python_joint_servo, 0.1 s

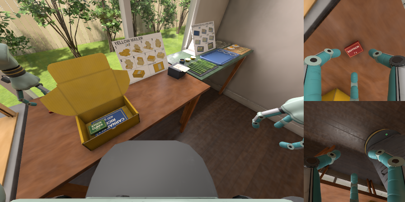R joints 126 89 -97 131 -127 144 48, 271 -418 896, 0 0 -100, -50 86 0, 72, tips 0 -44 146, 38 22 146, -39 22 147. L joints 107 65 -105 62 -122 115 -15, 492 584 833, -1 0 -100, 89 45 0, 73, tips 0 45 147, 38 -22 147, -38 -22 146. Torso joints 182. Base. Head 0 46. Camera 104 0 1219, 69 0 -72, 0 -100 0
right.servo_j([2.194, 1.559, -1.689, 2.294, -2.217, 2.517, 0.844])
right.gripper.move(0.072)
right.move_thumb(0.000, -0.044, 0.146)
right.move_index(0.038, 0.022, 0.146)
right.move_middle(-0.039, 0.022, 0.147)
left.servo_j([1.861, 1.134, -1.831, 1.080, -2.130, 2.001, -0.265])
left.gripper.move(0.073)
left.move_thumb(0.000, 0.045, 0.147)
left.move_index(0.038, -0.022, 0.147)
left.move_middle(-0.038, -0.022, 0.146)
torso.move(0.182)
base.move(0.000, 0.000, 0.000)
head.move(0.001, 0.803)

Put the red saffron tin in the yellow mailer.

right.move_thumb(0.000, -0.043, 0.146)
right.move_middle(-0.039, 0.021, 0.147)
left.servo_j([1.714, 1.156, -1.779, 1.112, -2.071, 1.850, -0.174])
left.gripper.move(0.064)
left.move_thumb(0.000, 0.039, 0.146)
left.move_index(0.032, -0.019, 0.146)
left.move_middle(-0.032, -0.019, 0.146)
